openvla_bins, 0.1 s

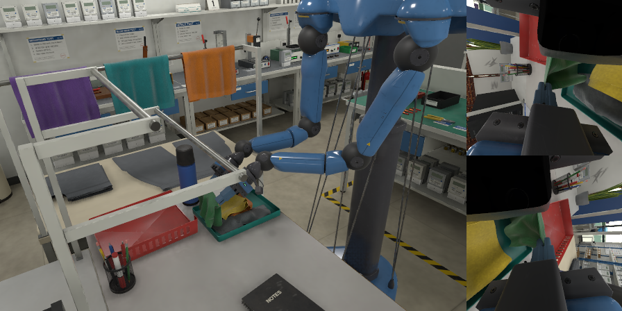R -101 134 1334, -64 72 -25, -51 -65 -56, 3. L -50 165 1249, -76 65 -5, 52 66 55, 2. Base. Camera 834, -5 -89 -45

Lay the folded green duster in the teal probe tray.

128 128 131 127 129 128 5 128 127 131 127 128 128 14 128 128 128
